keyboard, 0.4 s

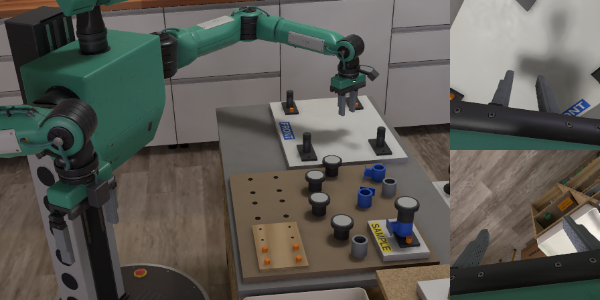R -261 611 830, 0 100 0, 46 0 89, 110. L 349 841 1761, 0 100 1, -83 1 -56, 34. Base. Camera 942, -3 48 88, 100 5 0

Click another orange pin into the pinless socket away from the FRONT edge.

L> a34 r6 s90
